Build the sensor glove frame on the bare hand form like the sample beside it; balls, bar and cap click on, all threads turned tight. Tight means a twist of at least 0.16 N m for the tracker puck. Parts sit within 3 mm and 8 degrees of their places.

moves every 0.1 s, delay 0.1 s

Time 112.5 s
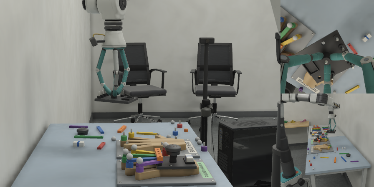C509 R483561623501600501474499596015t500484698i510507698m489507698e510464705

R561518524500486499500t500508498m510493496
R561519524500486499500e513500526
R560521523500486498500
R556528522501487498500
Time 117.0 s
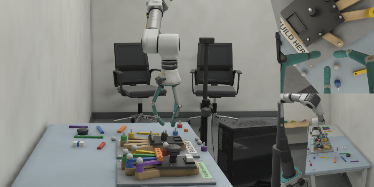C509 R528594670501600502452499588033t500477700i520511699m480512699e532463738

R518506565499504500500
R517509559499504500500
R513513544499503501500
R509515528
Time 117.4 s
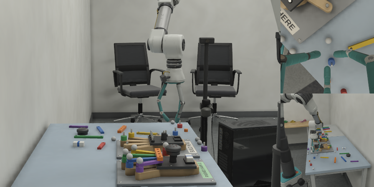C509 R533597691501600500456500590033t500477700i520511699m480512699e543455748

R505512513
hold
hold
hold
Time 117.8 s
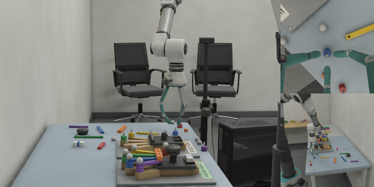C509 R535601697500600500457500590033t500477700i520511699m480512699e543455748

hold
hold
hold
R501499498500501500500
hold
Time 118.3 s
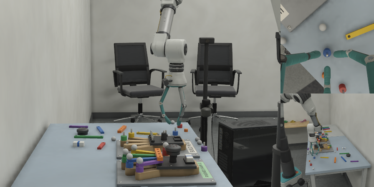C509 R535601697500600500457500590033t500477700i520511699m480512699e543455748

hold
hold
R502506499
R502513499
R502518499
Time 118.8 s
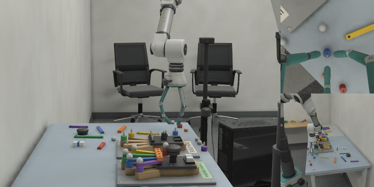C509 R535602696500600500458500591033t500477700i520511699m480512699e542456747

R502520499
R501519500
R502517499
R502511500
